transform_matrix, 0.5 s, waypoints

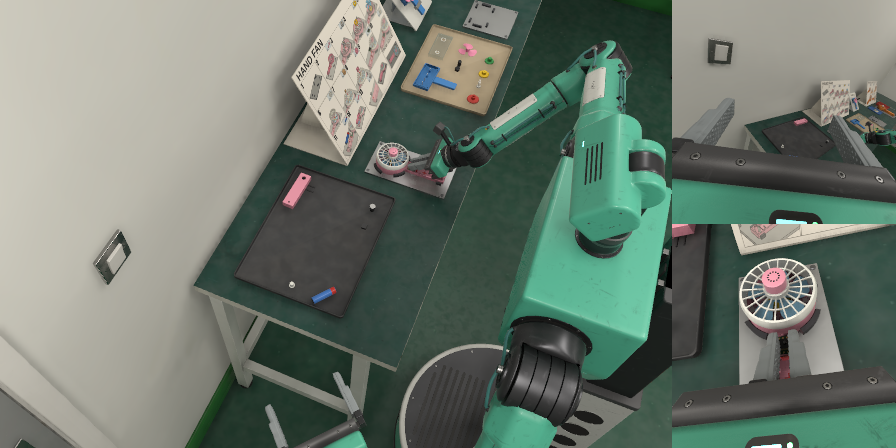R 476 -451 35, 75 -1 -67, -1 -100 1, 11. L 418 417 475, 73 -68 -7, -67 -73 13, 110. Base. Camera 252 718 1526, 20 -50 -84, -92 -38 1
right matrix: 0.666 -0.007 0.746 0.476 0.002 -1.000 -0.010 -0.451 0.746 0.008 -0.666 0.035; gripper: 0.011
left matrix: 0.139 -0.674 0.725 0.418 0.043 -0.727 -0.685 0.417 0.989 0.126 -0.072 0.475; gripper: 0.110
base: 0.000 0.000 0.000

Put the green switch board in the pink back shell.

right matrix: 0.670 -0.012 0.743 0.476 -0.006 -1.000 -0.011 -0.452 0.743 0.003 -0.670 0.038; gripper: 0.005
left matrix: 0.137 -0.674 0.726 0.417 0.043 -0.728 -0.685 0.417 0.990 0.125 -0.071 0.475
